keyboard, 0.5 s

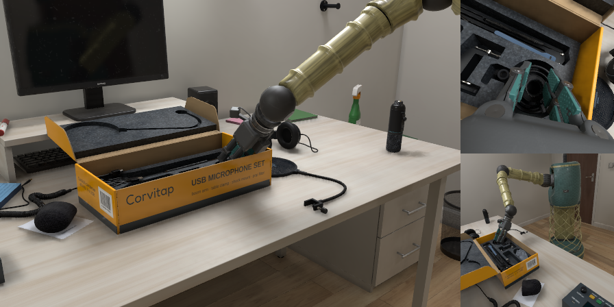R 7 422 1217, -46 77 45, 69 0 72, 34. Camera 496, 0 32 95, 100 0 0

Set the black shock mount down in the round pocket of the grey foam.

> f1 z10
